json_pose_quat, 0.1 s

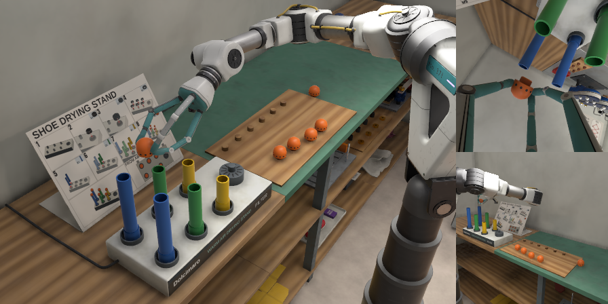R 633 -92 1134, 61 67 -42, -73 68 2, 23, tips 0 -47 199, 3 1 200, -3 1 199. Base. Camera 578 773 1742, -10 -80 -58, -99 12 1
{"arm": {"position": [0.633, -0.092, 1.134], "rotation": [0.491, -0.334, 0.774, 0.222], "gripper": 0.023, "thumb": [0.000, -0.047, 0.199], "index": [0.003, 0.001, 0.200], "middle": [-0.003, 0.001, 0.199]}, "base": [0.000, 0.000, 0.000]}

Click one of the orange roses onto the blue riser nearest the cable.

{"arm": {"position": [0.681, -0.068, 1.132], "rotation": [0.546, -0.314, 0.737, 0.245], "gripper": 0.050, "thumb": [0.000, -0.019, 0.194], "index": [-0.033, -0.019, 0.179], "middle": [0.032, -0.019, 0.178]}}
